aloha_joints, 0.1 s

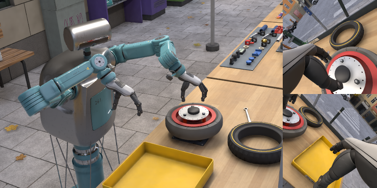R joints 150 66 -104 127 92 -84 61, 447 -262 265, 0 0 -100, 100 0 0, 96, tips 15 -12 123, 21 106 124, 4 106 125. L joints 116 9 -90 75 66 -95 87, 622 44 190, 0 0 -100, -91 -41 0, 72, tips 15 -3 124, 21 -90 125, 4 -91 125. Torso joints 221. Base. Camera 1166 -1481 1020, -42 79 -44, 90 43 -8
[2.018, 0.157, -1.567, 1.313, 1.145, -1.661, 1.526, 0.75, 0.015, -0.003, 0.124, 0.021, -0.090, 0.125, 0.004, -0.091, 0.125, 2.624, 1.146, -1.823, 2.215, 1.597, -1.469, 1.062, 1.00, 0.015, -0.012, 0.123, 0.021, 0.106, 0.124, 0.004, 0.106, 0.125, 0.221, 0.000, 0.000, 0.000]

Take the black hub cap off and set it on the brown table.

[2.018, 0.150, -1.568, 1.305, 1.146, -1.666, 1.529, 0.76, 0.015, -0.003, 0.124, 0.021, -0.090, 0.125, 0.004, -0.091, 0.125, 2.623, 1.147, -1.823, 2.215, 1.597, -1.468, 1.062, 1.00, 0.015, -0.012, 0.123, 0.021, 0.106, 0.124, 0.004, 0.106, 0.125, 0.221, 0.000, 0.000, 0.000]
